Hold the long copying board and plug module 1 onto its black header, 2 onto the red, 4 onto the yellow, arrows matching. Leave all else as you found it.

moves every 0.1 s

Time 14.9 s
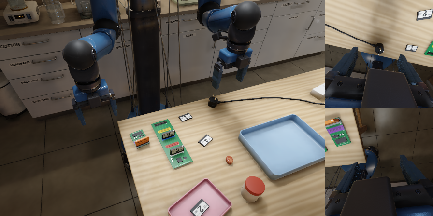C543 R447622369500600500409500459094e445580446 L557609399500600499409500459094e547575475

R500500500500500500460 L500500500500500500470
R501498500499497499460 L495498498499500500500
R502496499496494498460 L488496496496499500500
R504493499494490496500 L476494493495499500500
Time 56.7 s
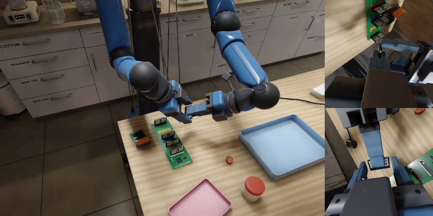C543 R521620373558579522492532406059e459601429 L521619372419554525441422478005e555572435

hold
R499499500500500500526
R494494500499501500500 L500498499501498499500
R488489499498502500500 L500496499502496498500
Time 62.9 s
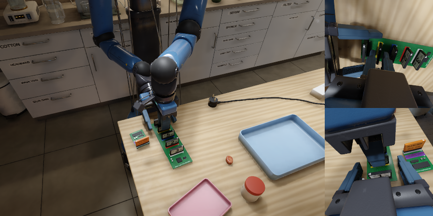C543 R500637373535545418408500461084e429606484 L500635371499600500540500408018e524583447

R500467500 L501466501
R498468500 L503465503
R493472501 L506469506499500501540
R484471502 L510473508493500502540
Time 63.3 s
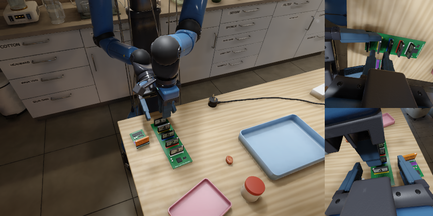C543 R499624373535545418408500461084e429606484 L501621372499600499540500408018e524583447

R476469502 L514476510486500504540
R470471503 L519476515483500505540
R462475501 L530480523485499502536
R500500500500500500500 L500500500501500500500
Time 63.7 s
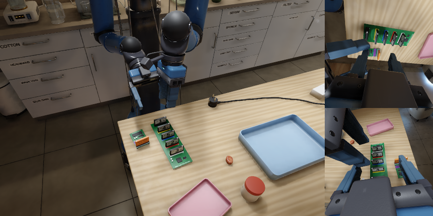C543 R493613377539546420410500456090e429604490 L503609374490597479541485410049e528590454

L498500502501502499485
hold
hold
hold
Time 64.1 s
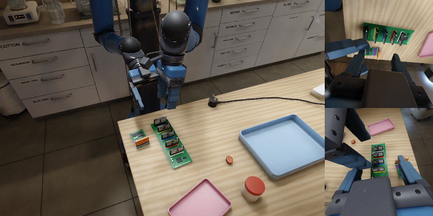C543 R493613377540546421411501455086e429605490 L502609373489597478541484410059e527590454

hold
hold
L503499494500501499520
L503496489
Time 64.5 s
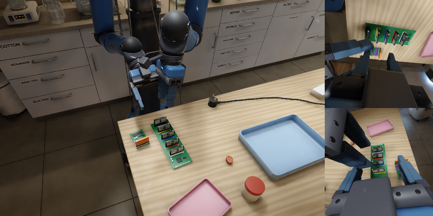C543 R494613376539546420410501456085e429605489 L502609374489597479540485410041e527590453

L505493486500500499500
L507490485
L512488485
R499500500 L518487486
